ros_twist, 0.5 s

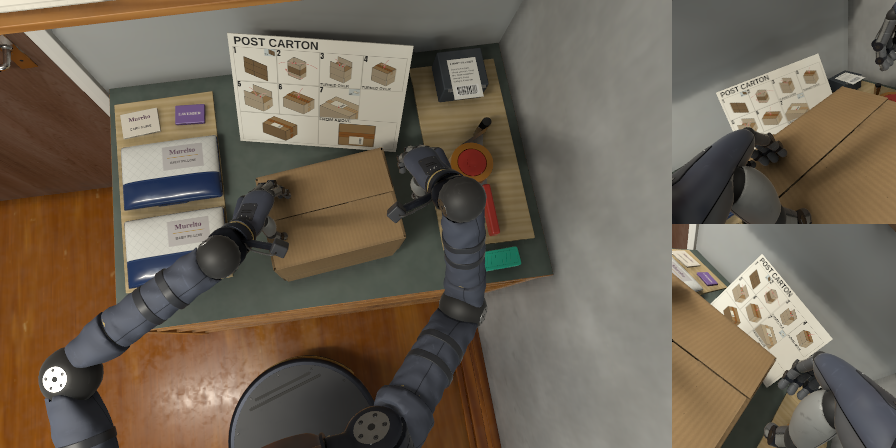R 471 -504 1101, 0 0 -100, 99 -12 0, 44, tips 15 18 125, 21 76 125, 4 76 125, -13 77 121, -27 79 109. L 531 -242 1056, -10 -34 -94, -87 48 -8, 71, tips 20 -6 124, 21 -91 126, 4 -91 125, -11 -93 121, -27 -93 108. Base. Camera 263 -232 2034, 20 -10 -97, -44 -90 0

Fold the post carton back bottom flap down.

right_twist: {linear: {x: -0.016, y: -0.015, z: 0.000}, angular: {x: 0.00, y: -0.01, z: -0.03}}
right_gripper: {position: 0.044}
right_thumb: {thumb_x: 0.000, thumb_y: 0.000, thumb_z: 0.000}
right_index: {index_x: 0.000, index_y: 0.000, index_z: 0.000}
right_middle: {middle_x: 0.000, middle_y: 0.000, middle_z: 0.000}
right_ring: {ring_x: 0.000, ring_y: 0.000, ring_z: 0.000}
right_little: {little_x: 0.000, little_y: 0.000, little_z: 0.000}
left_twist: {linear: {x: -0.009, y: -0.018, z: 0.000}, angular: {x: 0.01, y: 0.01, z: -0.04}}
left_gripper: {position: 0.074}
left_thumb: {thumb_x: 0.000, thumb_y: 0.000, thumb_z: 0.000}
left_index: {index_x: 0.000, index_y: 0.000, index_z: 0.000}
left_middle: {middle_x: 0.000, middle_y: 0.000, middle_z: 0.000}
left_ring: {ring_x: 0.000, ring_y: 0.000, ring_z: 0.000}
left_little: {little_x: 0.000, little_y: 0.000, little_z: 0.000}
cmd_vel: {linear: {x: 0.000, y: 0.000}, angular: {z: 0.007}}
